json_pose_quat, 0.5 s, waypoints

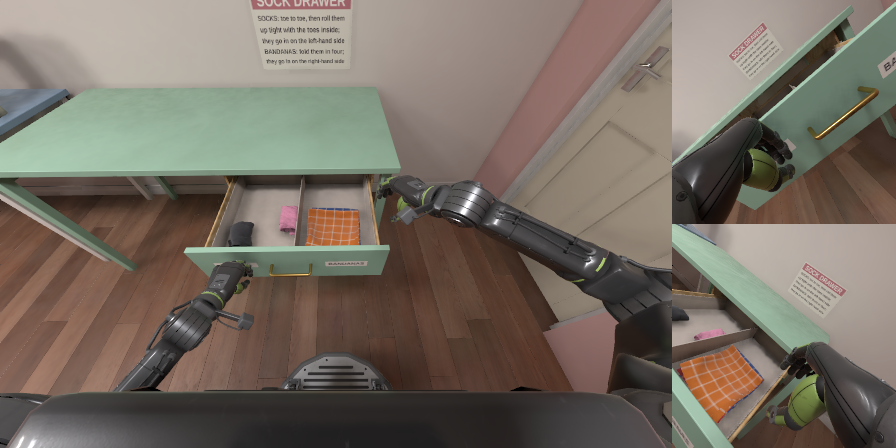R 500 -138 255, 25 21 -94, 89 34 31, 56, tips 15 11 124, 21 83 125, 3 82 125, -13 83 122, -27 86 109. L 372 258 87, 38 -3 -92, -92 9 -38, 6, tips 15 -36 124, 21 -57 125, 4 -57 125, -13 -58 121, -27 -60 109. Base. Head 0 52. Camera 95 0 696, 62 0 -79, 0 -100 0
{"right": {"position": [0.500, -0.138, 0.255], "rotation": [0.046, 0.552, 0.817, 0.160], "gripper": 0.056, "thumb": [0.015, 0.011, 0.124], "index": [0.021, 0.083, 0.125], "middle": [0.003, 0.082, 0.125], "ring": [-0.013, 0.083, 0.122], "little": [-0.027, 0.086, 0.109]}, "left": {"position": [0.372, 0.258, 0.087], "rotation": [0.134, -0.660, 0.726, -0.141], "gripper": 0.006, "thumb": [0.015, -0.036, 0.124], "index": [0.021, -0.057, 0.125], "middle": [0.004, -0.057, 0.125], "ring": [-0.013, -0.058, 0.121], "little": [-0.027, -0.060, 0.109]}, "base": [0.000, 0.000, 0.000], "head": [0.000, 0.907]}

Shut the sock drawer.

{"right": {"position": [0.501, -0.138, 0.255], "gripper": 0.057, "middle": [0.004, 0.082, 0.125]}, "left": {"position": [0.390, 0.257, 0.087], "thumb": [0.015, -0.037, 0.124]}}
